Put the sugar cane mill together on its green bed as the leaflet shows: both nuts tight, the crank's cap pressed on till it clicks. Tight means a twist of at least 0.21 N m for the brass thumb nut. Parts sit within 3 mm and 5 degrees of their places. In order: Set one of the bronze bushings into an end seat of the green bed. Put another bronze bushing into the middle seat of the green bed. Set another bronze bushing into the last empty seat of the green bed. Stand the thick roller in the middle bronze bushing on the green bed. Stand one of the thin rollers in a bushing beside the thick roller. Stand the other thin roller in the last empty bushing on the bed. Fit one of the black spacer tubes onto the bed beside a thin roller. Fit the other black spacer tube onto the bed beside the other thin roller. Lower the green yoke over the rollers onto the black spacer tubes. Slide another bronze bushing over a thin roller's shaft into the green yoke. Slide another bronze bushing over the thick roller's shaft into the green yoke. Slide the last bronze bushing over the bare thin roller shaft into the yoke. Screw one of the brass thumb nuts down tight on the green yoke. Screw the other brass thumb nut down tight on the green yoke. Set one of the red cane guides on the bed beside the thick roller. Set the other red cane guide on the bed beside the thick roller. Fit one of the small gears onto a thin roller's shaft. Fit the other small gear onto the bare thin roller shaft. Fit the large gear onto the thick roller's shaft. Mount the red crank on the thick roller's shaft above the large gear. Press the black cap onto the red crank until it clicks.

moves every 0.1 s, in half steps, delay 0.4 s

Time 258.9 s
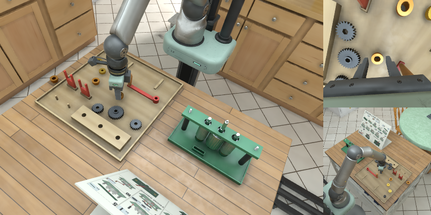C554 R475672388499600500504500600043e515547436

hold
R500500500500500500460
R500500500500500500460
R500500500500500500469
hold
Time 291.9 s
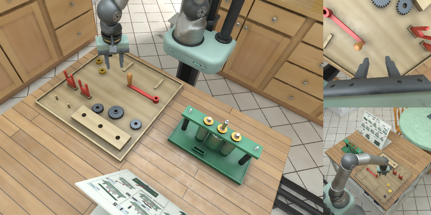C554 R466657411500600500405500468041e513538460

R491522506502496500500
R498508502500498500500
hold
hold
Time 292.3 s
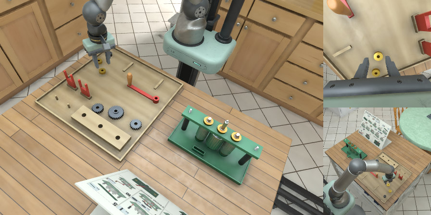C554 R453666421500600499419500441041e501544463

R500522500
R500542500
R500542498
R500528500
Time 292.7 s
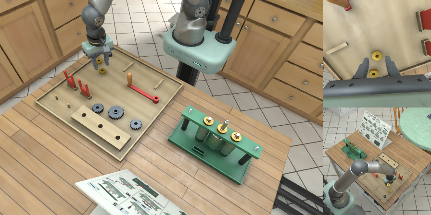C554 R452669422500600500421500439041e498545463

R500514502
hold
hold
hold
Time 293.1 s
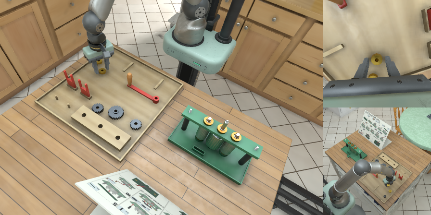C554 R452676421500600500421500439041e495548461

R500500500500500500460
hold
hold
hold
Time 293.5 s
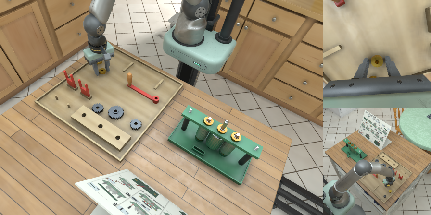C554 R452678422500600500421500439041e494549460

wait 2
R507472493500498500500
R517444487500492500500
R535426477500484500500
R550422465500476500500
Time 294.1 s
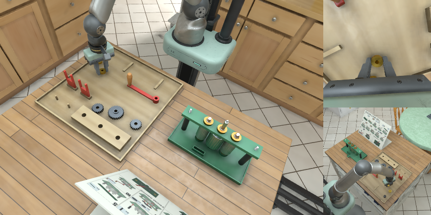C554 R452678422500600500421500439029e494549460

R557420459500474500500
R557422459500472500500
R557422459500472498500
R559422459500472498500
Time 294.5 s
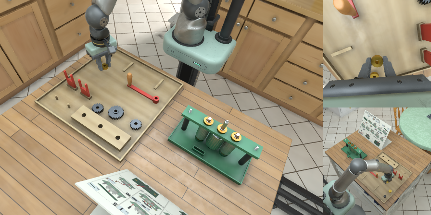C554 R457665418500600500427500432029e501544462

R557422459500474500500
R557422459500474500500
R562432455500470498500
R567446452500468498500
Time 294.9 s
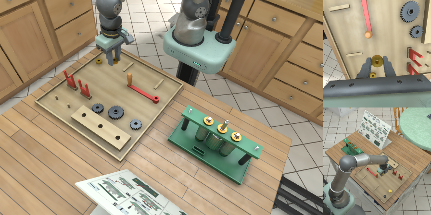C554 R470648409500600500443500418029e515536465

R569468449500468500500
R574488448500466500500
R577498444500464500500
R577500444500464500500
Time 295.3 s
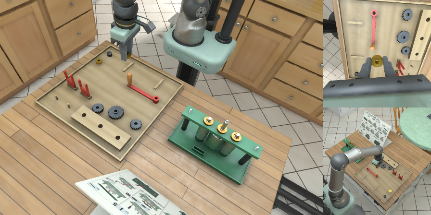C554 R484632399500600500462500407029e526532467

R576500446500462500500
R576500446500462498500
R577500444500464498500
R579502444500464500500
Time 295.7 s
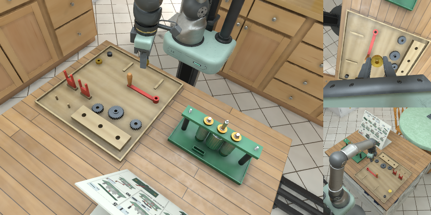C554 R500629387499600500488500401029e529532464

R579500444498464500500
R579498444498464500500
R577500444500464500500
R577502444500464500500
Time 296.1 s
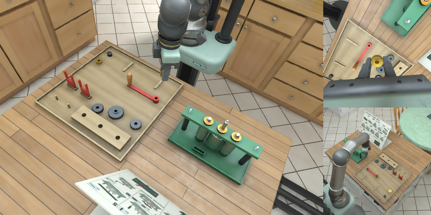C554 R517629375500600501517501401029e527534458

R577500444500464500500
R578500446500462500500
R579500444498464500500
R577500444498464498500
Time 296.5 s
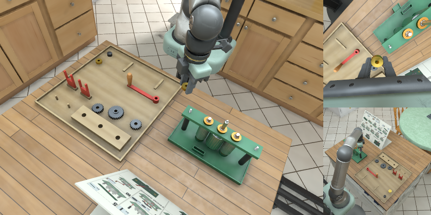C554 R534629362499600501543501410029e526538448

R577500444500464498500
R577500444500464500500
R576502446498464500500
R576504446498464500500
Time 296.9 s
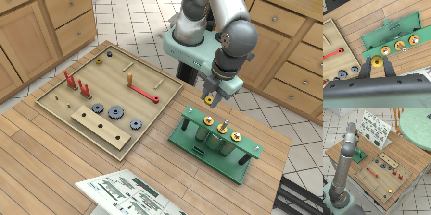C554 R552629350499600500567501426029e526544435

R577514444500464500500
R579526444500464500500
R571538449500464500500
R562544455498468500500
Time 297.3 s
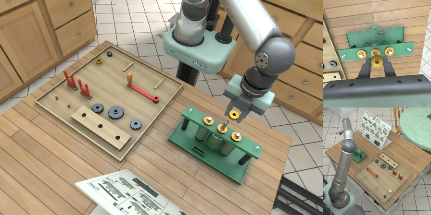C554 R566629339500600500583500444029e530553420

R541544469498480500500
R519538486498492500500
R505522495
R502508500500500500500
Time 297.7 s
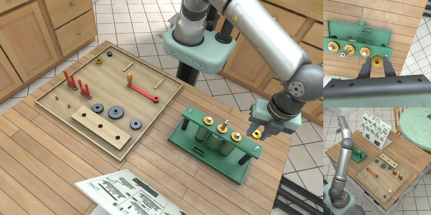C554 R585636326500600501596501472029e540566406

hold
hold
hold
R500500500
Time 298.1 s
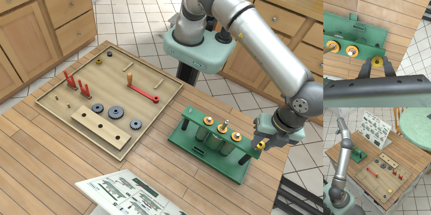C554 R589642323500600500598500479029e545573401

R500502500
R500506500
R500508502
R500510500
R500510500e491508496
R500512500500500500500e491508496
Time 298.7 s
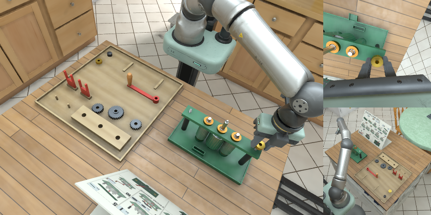C554 R589643323499600500598501479029e545573401

R500510502e496502499
hold
R500502502
hold
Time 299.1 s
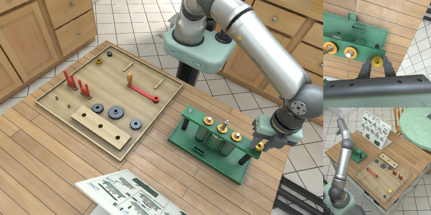C554 R589645323499600500598501478029e544574400

hold
R500500502502548500500
R500500502500596500500
R500500502500612500500
R500500502500614500500
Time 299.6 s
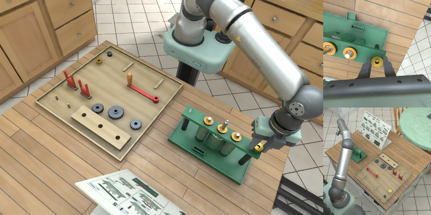C554 R589646323500600499598500478028e543574400

R500500502500614500500
R500502502500612500500
R500502500500612500500
R500502500500614500500
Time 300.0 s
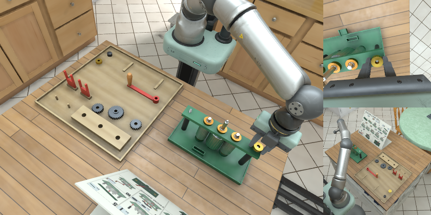C554 R589646323500600500570500429028e546572401

R500502500500614500500
R500502500500612500500
R500502500500612500500
R500502498500614500500
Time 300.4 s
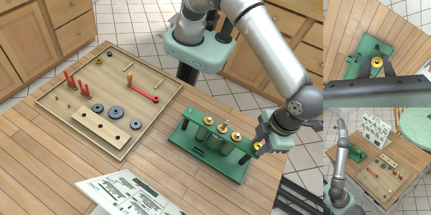C554 R589646323500600500492500400028e551569403

R500502498500614500500
R500502498498614500500
R500502498498612500500
R498502498500612500500e515498505
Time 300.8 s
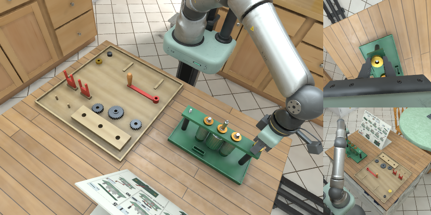C554 R589646323500600500419500442028e556567405

R498502498500614500500
R498502498500614500500
R498502500500614500500
R498502500498612502500
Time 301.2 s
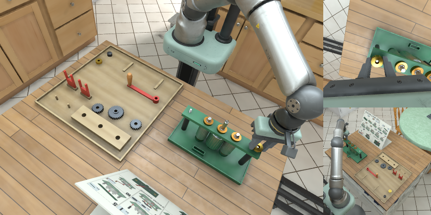C554 R589646323500600500403500525028e562566407

R498502500500612502500
R498502500500614500500
R498502500500614500500
R498502500500612500500
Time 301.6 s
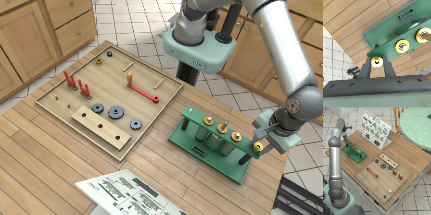C554 R589646323500600500456500590028e566566408

R498502502500612500500
R498502502500606500500
R498500502500566502500
hold
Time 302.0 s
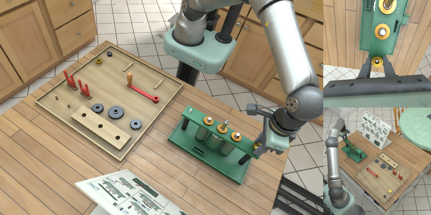C554 R589646323500600500540500592028e572566409

hold
R498500502502500500500
hold
hold
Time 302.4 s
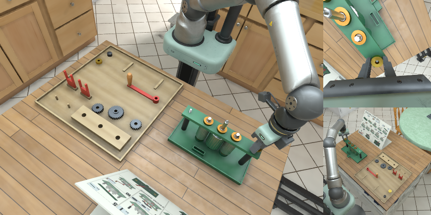C554 R589646323500600499590500543028e576566410

R498502502500498500510
hold
hold
hold
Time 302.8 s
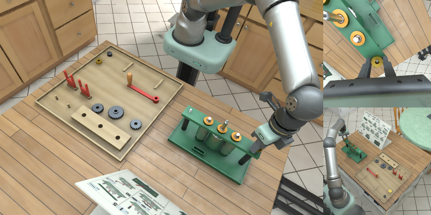C554 R589646323500600500591500541028e576566410

R502500500500492500500
R502500500500450500500
R500500500500408500500
R498498500500390502500
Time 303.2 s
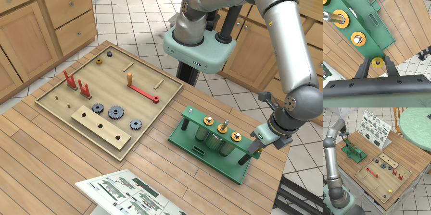C554 R589646323500600500591500542038e576566410

R500498500500386502500
R502500500502384500500
R500500500502386500500
R500500500500386500500
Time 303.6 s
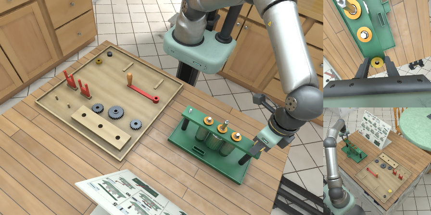C554 R589646323500600500570500572038e574566410

R500500500500384500500
R498500500500386500500
R500500500502386500500
R500500500502384500500
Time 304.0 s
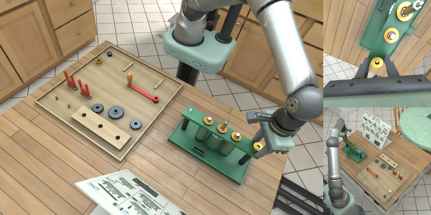C554 R589646323499600500490500599038e569566408

R500502500500386500500
R500500500500386500500
R500500500500386500500
R500502500502386500500e469510490
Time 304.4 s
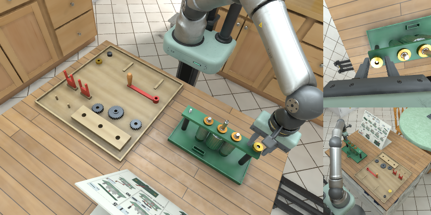C554 R589646323499600500417500555038e564566407

R500500500502386500500
R500498500500386500500
R502500500500386500500
R500502500500386500500
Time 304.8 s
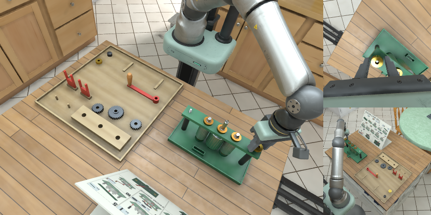C554 R589646323500600499404500471038e558566406

R500502500500386500500
R500500500500384500500
R500500500500384500500
R500500500500386500500
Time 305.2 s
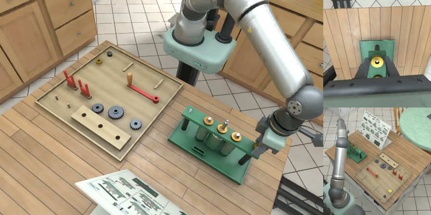C554 R589646323500600500461500408038e553569404

R500498500500386500500
R500500500500386500500
R498502500500386500500
R500500500500386500500
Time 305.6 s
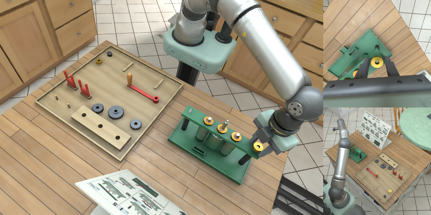C554 R589646323500600500546500411038e548571402

R500500500500394500500e482520490
R500500500500434500500
R500500500500478500500
R502500500500496500500
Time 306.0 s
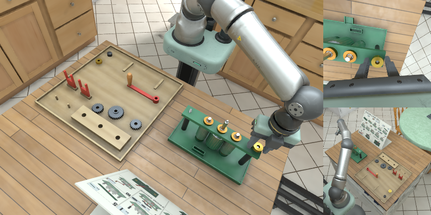C554 R589646323500600500598500479038e544574400

hold
hold
R500500500500502500462
hold
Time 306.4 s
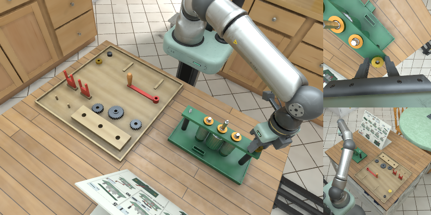C554 R589646323500600500595500530038e541577399

hold
hold
R500500500500508500500
R500500500500548500500
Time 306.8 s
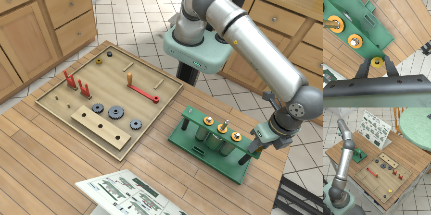C554 R589646323500600500595500530029e541577399

R500500500500592500500
R500500500500610500500
R500500500500614500500
R500500500500616500500
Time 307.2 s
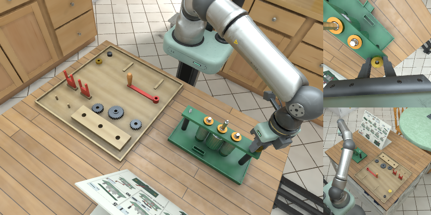C554 R589646323500600500597500522029e541576399

R500500500500614500500
R500500500500614500500
R500500500500614500500
R500500500500614500500e515490507
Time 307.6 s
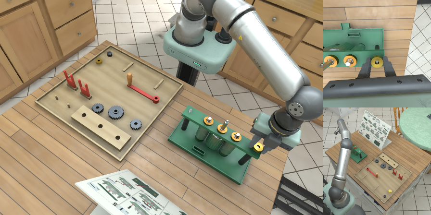C554 R589646323500600500582500442029e545573401

R500500500500614500500
R500500500500616500500
R500500500500616500500
R500500500500614500500
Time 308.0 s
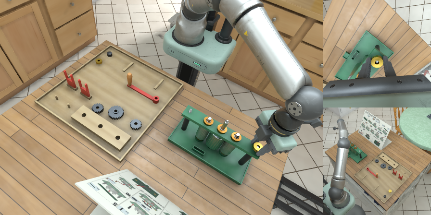C554 R589646323500600500519500402029e550570403

R500500500500614500500
R500500500500614502500
R500500500500614502500
R500500500500614500500
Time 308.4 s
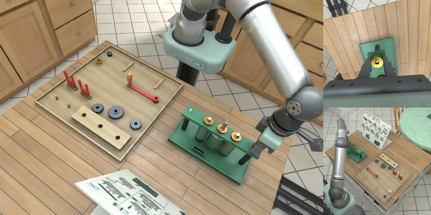C554 R589646323500600500428500430029e554568404

R498500500500614500500
R498500500500616500500
R500500500500616500500
R500500500500614502500
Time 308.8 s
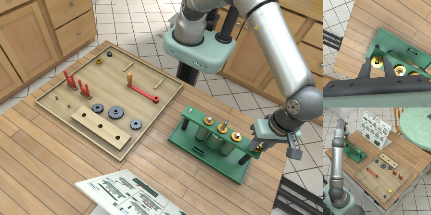C554 R589646323500600500401500510029e560567406

R500500500500614502500
R498500500500614500500
R498500500500614500500
R498500500500616500500
